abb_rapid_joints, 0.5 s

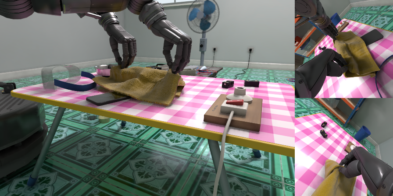R joints 61 25 -21 70 5 -68 53, 719 -365 406, 3 5 -100, 78 -63 -1, 0, tips 16 33 125, 22 48 125, 3 45 124, -13 47 121, -27 49 109. L joints 86 -5 -89 64 43 -45 26, 583 -191 405, 0 0 -100, -60 80 0, 0, tips 16 -44 124, 20 -60 125, 4 -57 126, -13 -52 122, -28 -54 109. Torso joints 18. Camera 479 -911 492, 25 92 -28, 96 -27 -1
T_ROB_R: MoveAbsJ [60.6,25.2,-20.9,69.6,5.4,-67.6,53.5], vmax, fine, tool0;
T_ROB_R: g_MoveTo 0.0;
T_ROB_R: Set_thumb [16.3,32.7,124.6];
T_ROB_R: Set_index [21.7,47.8,124.8];
T_ROB_R: Set_middle [2.9,44.8,124.2];
T_ROB_R: Set_ring [-12.6,46.7,121.2];
T_ROB_R: Set_little [-27.3,49.0,109.4];
T_ROB_L: MoveAbsJ [86.1,-4.6,-89.0,64.2,42.7,-44.9,26.3], vmax, fine, tool0;
T_ROB_L: g_MoveTo 0.0;
T_ROB_L: Set_thumb [15.5,-44.0,123.6];
T_ROB_L: Set_index [20.5,-60.2,125.4];
T_ROB_L: Set_middle [3.7,-57.1,125.7];
T_ROB_L: Set_ring [-12.6,-52.0,122.1];
T_ROB_L: Set_little [-27.8,-53.6,109.5];
Set_torso [17.7];

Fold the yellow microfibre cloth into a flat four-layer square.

T_ROB_R: MoveAbsJ [72.5,14.0,-24.2,41.8,-0.8,-53.2,56.6], vmax, fine, tool0;
T_ROB_R: Set_thumb [18.9,64.9,110.5];
T_ROB_R: Set_index [18.5,30.5,116.0];
T_ROB_R: Set_middle [4.5,38.1,120.4];
T_ROB_R: Set_ring [-12.6,47.6,121.2];
T_ROB_R: Set_little [-28.0,49.4,109.4];
T_ROB_L: MoveAbsJ [85.3,-5.1,-87.4,47.4,56.6,-34.7,6.0], vmax, fine, tool0;
T_ROB_L: Set_thumb [19.1,-71.8,109.0];
T_ROB_L: Set_index [19.9,-43.1,118.5];
T_ROB_L: Set_middle [4.5,-45.9,120.6];
T_ROB_L: Set_little [-27.7,-53.7,109.4];
